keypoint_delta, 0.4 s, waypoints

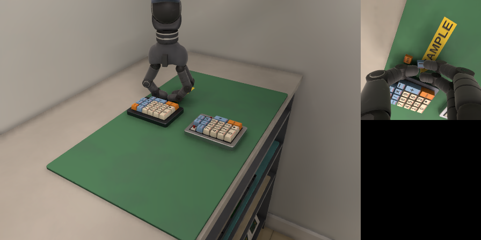R -38 442 789, 0 100 -1, 99 0 -15, 5, tips 0 -16 159, 15 14 161, -15 8 158. Base. Camera 458, -1 55 83, 100 1 0

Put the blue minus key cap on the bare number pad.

R501465500504499500494499501t500505497i500494497m500499499 B500500500
